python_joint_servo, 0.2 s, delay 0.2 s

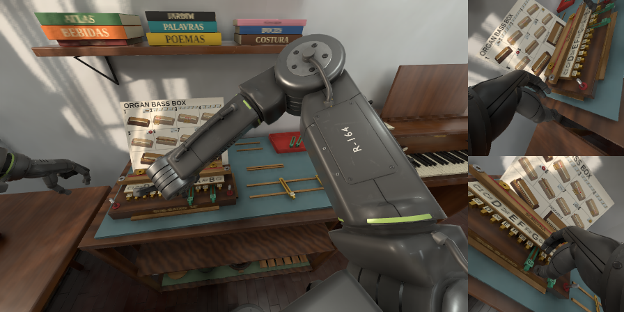R joints 123 13 -123 118 71 -72 123, 472 -23 124, 4 -1 -100, 96 -26 4, 33, tips 13 16 104, 20 62 105, 6 62 106, -8 34 56, -18 33 50. L joints 102 56 -103 80 118 -57 -36, 593 273 152, 0 0 -100, -60 80 0, 32, tips 12 -17 104, 20 -62 105, 5 -61 105, -8 -34 55, -18 -32 50. Torso joints 620. Base. Head -24 40. Camera 132 -33 520, 70 -31 -64, -41 -91 0
right.servo_j([2.143, 0.229, -2.142, 2.066, 1.231, -1.265, 2.150])
right.gripper.move(0.033)
right.move_thumb(0.013, 0.016, 0.104)
right.move_index(0.020, 0.062, 0.105)
right.move_middle(0.006, 0.062, 0.106)
right.move_ring(-0.008, 0.034, 0.056)
right.move_little(-0.018, 0.033, 0.050)
left.servo_j([1.780, 0.972, -1.791, 1.402, 2.055, -0.992, -0.631])
left.gripper.move(0.032)
left.move_thumb(0.012, -0.017, 0.104)
left.move_index(0.020, -0.062, 0.105)
left.move_middle(0.005, -0.061, 0.105)
left.move_ring(-0.008, -0.034, 0.055)
left.move_little(-0.018, -0.032, 0.050)
torso.move(0.620)
base.move(0.000, 0.000, 0.000)
head.move(-0.419, 0.697)

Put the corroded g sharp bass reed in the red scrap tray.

right.servo_j([2.079, 0.212, -2.182, 2.069, 1.146, -1.256, 2.205])
right.move_ring(-0.008, 0.034, 0.055)
right.move_little(-0.017, 0.033, 0.049)
left.servo_j([1.780, 0.972, -1.791, 1.401, 2.055, -0.993, -0.631])
left.move_middle(0.005, -0.060, 0.105)
left.move_little(-0.017, -0.032, 0.049)
head.move(-0.416, 0.697)
